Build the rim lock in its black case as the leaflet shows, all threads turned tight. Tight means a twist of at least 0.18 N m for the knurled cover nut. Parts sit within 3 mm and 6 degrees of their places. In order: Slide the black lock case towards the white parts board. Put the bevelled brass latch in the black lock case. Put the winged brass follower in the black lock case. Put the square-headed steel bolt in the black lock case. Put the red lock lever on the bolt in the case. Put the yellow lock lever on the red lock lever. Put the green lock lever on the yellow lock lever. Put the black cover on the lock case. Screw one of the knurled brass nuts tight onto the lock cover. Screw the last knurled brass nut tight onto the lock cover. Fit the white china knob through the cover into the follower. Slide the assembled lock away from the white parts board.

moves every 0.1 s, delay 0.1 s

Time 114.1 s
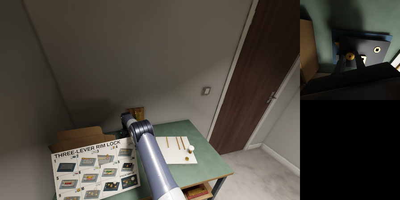C528 R456682414500600499580501561030e490592344

R500499500500465500500
R501500499500450501500
R501499499500446501500
R501499499500445501500
R501499499500445501500
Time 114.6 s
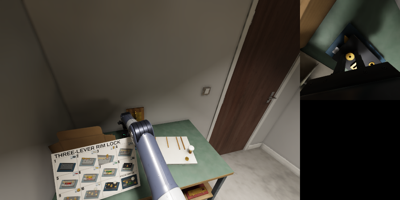C528 R456682414500600499515501599030e490592344

R501499499500446501500
R501499500499444501500
R501499500499444500500
R501499499500445501500
R501499499500445501500
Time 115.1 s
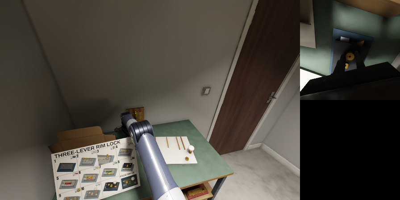C528 R456682414501600499422501563030e490593344

R501499499500446501500
R501499499500444501500
R501499500500445501500
R501499500500445501500
R501500499500445500500
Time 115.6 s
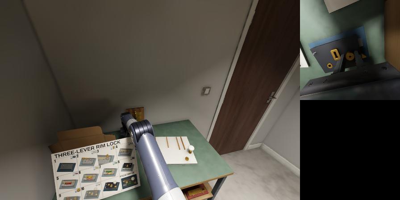C528 R456682415500600500407500464030e490592344

R501499499500446500500
R500499499499445501500
R501499499499445501500
R501499499500444501500
R501499499500444501500
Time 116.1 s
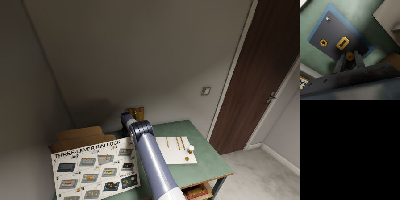C528 R456682414500600499483499401030e490592344

R501499499500445501500
R501499500500444501500
R501499500500444501500
R501500499500445501500
R501499499500445501500
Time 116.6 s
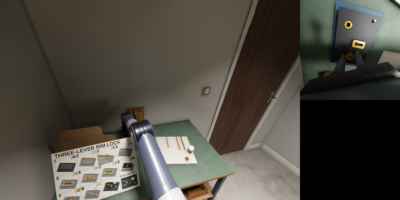C528 R456682415500600499577500436030e490592344

R501498499500444501500
R501499499500445501500
R500499499500458501500
R500499499500479500500
hold
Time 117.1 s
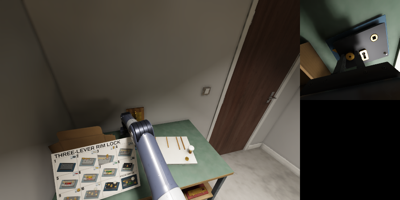C528 R456682414500600499598500520030e490592344

R501500500
hold
hold
R501498499500500500484
hold
hold
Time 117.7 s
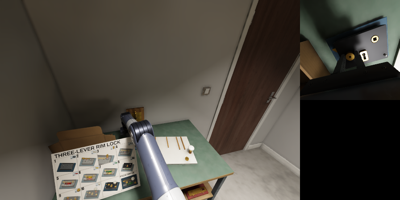C528 R456682414500600499598500522028e490592344

hold
R501499499501512500500
R501499499501535500500
R501499499500550500500
R501499499500554499500
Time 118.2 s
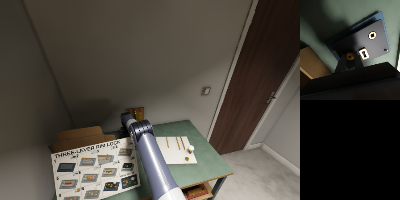C528 R456682414500600500600500497025e490592344

R501499499500555499500
R501499499500555499500
R501499499500555499500
R501499499500555499500
R501499499500555499500
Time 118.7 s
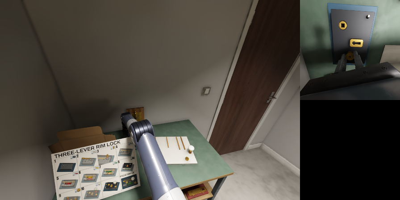C528 R456682414499600500549500413025e490592344

R501499499500556499500
R501499499500555499500
R501499499500555499500
R501499499500555499500
R501499499500555499500
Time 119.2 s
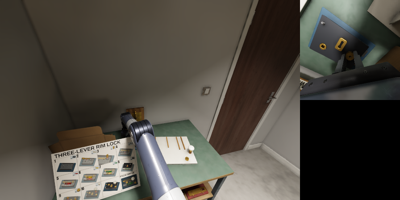C528 R456682414500600500449500414025e490592344

R501499499500554500500
R501499499500555500500
R501499499500556499500
R501499499500555499500
R501499499500555499500
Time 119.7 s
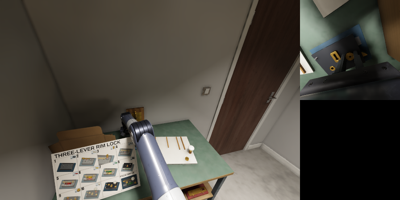C528 R456682415500600499400500501025e490592344

R501499499500556499500
R501499499500555498500
R501499499500554498500
R501499499500555499500
R501499499500555499500
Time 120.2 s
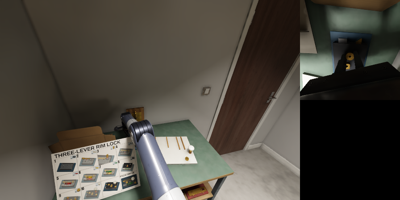C528 R456682415500600499450501587025e490592344

R501499499500556499500
R501499499500555499500
R501499499500556499500
R501499499500555499500
R501499499500543499500
